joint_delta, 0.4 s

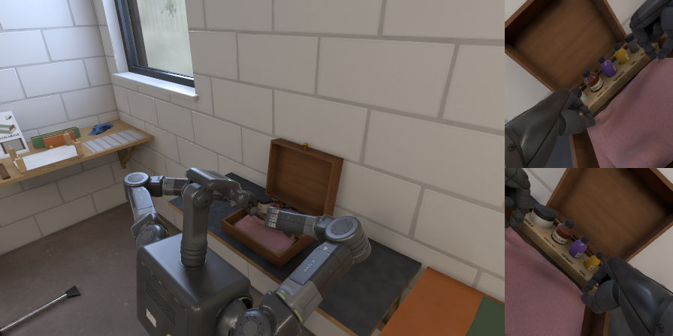R joints 121 7 -110 100 52 -66 96, 555 90 51, 23 5 -97, 95 22 24, 0, tips 12 33 124, 18 45 124, 6 45 63, -10 43 56, -22 42 51. L joints 128 75 -118 122 58 -45 50, 533 296 52, 23 -5 -97, -95 19 -23, 0, tips 15 -47 125, 15 -61 126, 6 -45 63, -10 -43 56, -22 -42 51. Torso joints 161. Base. Camera -236 -556 861, 60 65 -46, 72 -69 -3

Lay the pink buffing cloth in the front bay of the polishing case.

R492498492507474495517511t503494500i497522502m500498511r500497509l501497507 L485497500497463515527508t500518500i499494500m500501508r500502509l501502506 B500500500
